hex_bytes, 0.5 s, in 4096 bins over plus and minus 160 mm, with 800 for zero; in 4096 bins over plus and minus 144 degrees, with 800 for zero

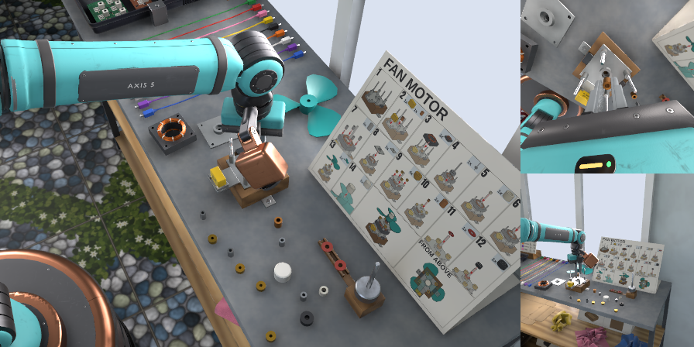R -12 823 649, 0 100 0, 99 0 -11, 15. Camera 926, 0 81 58, 100 0 0

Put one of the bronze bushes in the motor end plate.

80E7F585C800800800FFF
